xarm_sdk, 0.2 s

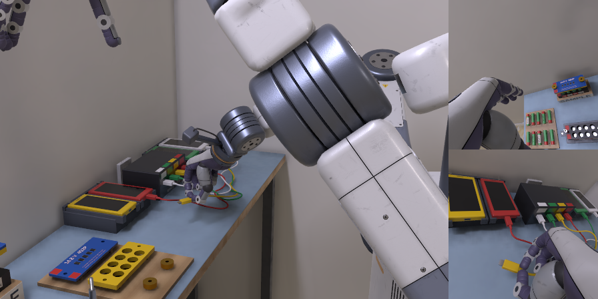R 394 -500 850, 22 9 -97, 44 -90 2, 0, tips 17 37 106, 19 52 108, 6 44 65, -10 42 58, -22 41 52. L 529 -50 1260, 0 0 -100, -100 0 0, 96, tips 15 12 123, 21 -106 124, 4 -106 125, -13 -107 122, -28 -104 102. Base. Camera 364 593 1337, -3 -95 -32, -100 4 0
right.set_servo_cartesian([393.5, -499.5, 850.1, 178.9, -13.5, 26.6])
right.set_gripper_position(0)
right.move_thumb(17.5, 36.9, 106.1)
right.move_index(19.0, 52.2, 107.9)
right.move_middle(6.2, 43.8, 64.9)
right.move_ring(-10.1, 42.4, 57.9)
right.move_little(-21.9, 41.2, 52.4)
left.set_servo_cartesian([528.7, -49.9, 1259.8, -180.0, 0.0, -89.9])
left.set_gripper_position(850)
left.move_thumb(15.1, 12.0, 123.1)
left.move_index(21.1, -105.7, 124.2)
left.move_middle(4.0, -106.2, 125.3)
left.move_ring(-12.5, -106.9, 121.5)
left.move_little(-28.1, -104.4, 102.2)
base.move(0.0, 0.0, 0.0)

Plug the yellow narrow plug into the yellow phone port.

right.set_servo_cartesian([409.3, -492.2, 850.3, 179.2, -14.2, 17.1])
right.move_thumb(17.7, 40.2, 104.5)
right.move_index(19.4, 49.0, 106.2)
right.move_middle(6.1, 44.4, 64.8)
right.move_ring(-10.6, 42.8, 57.3)
right.move_little(-21.6, 41.1, 52.5)
left.set_servo_cartesian([528.8, -49.9, 1259.6, -180.0, 0.0, -89.9])
base.move(0.1, 0.0, 0.0)
